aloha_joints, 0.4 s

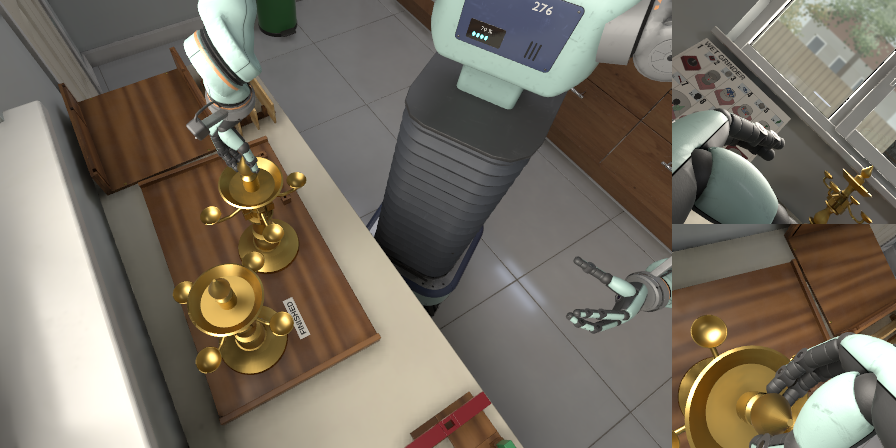R joints 121 58 -125 84 146 -87 158, 541 -257 312, 7 46 -88, -15 -87 -47, 29, tips 10 18 104, 21 59 105, 6 60 106. L joints 5 80 -37 107 31 48 96, 415 292 249, 17 -98 9, -98 -18 -9, 81, tips 13 10 103, 18 -89 104, 3 -89 105. Torso joints 284. Camera 807 70 829, -43 -24 -87, -53 85 2
[0.080, 1.397, -0.643, 1.862, 0.548, 0.841, 1.669, 1.00, 0.013, 0.010, 0.103, 0.018, -0.089, 0.104, 0.003, -0.089, 0.105, 2.115, 1.016, -2.184, 1.462, 2.540, -1.514, 2.750, 0.36, 0.010, 0.018, 0.104, 0.021, 0.059, 0.105, 0.006, 0.060, 0.106, 0.284]

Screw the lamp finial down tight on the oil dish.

[0.080, 1.397, -0.644, 1.862, 0.548, 0.841, 1.669, 1.00, 0.013, 0.010, 0.103, 0.018, -0.089, 0.104, 0.003, -0.089, 0.105, 2.115, 1.016, -2.183, 1.462, 2.540, -1.515, 2.750, 0.49, 0.011, 0.014, 0.104, 0.020, 0.066, 0.105, 0.006, 0.066, 0.105, 0.284]
